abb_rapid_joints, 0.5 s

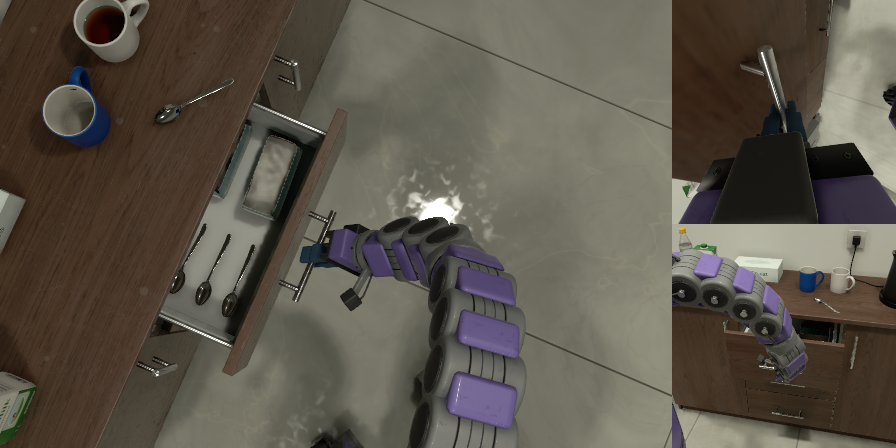R joints -5 26 30 19 49 15 -41, 583 -68 80, 42 57 -71, -65 -36 -67, 12. Torso joints 30. Base. Camera 490 -47 1592, 7 -6 -100, -61 -79 0
MoveAbsJ [-5.0,26.3,29.6,19.0,49.4,15.4,-41.3], vmax, fine, tool0;
g_MoveTo 11.8;
Set_torso [30.3];
Set_base [0.0,0.0,0.0];

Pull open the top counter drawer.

MoveAbsJ [4.9,24.8,33.7,21.6,35.6,13.6,-46.3], vmax, fine, tool0;
g_MoveTo 0.0;
Set_base [0.0,-0.1,0.0];
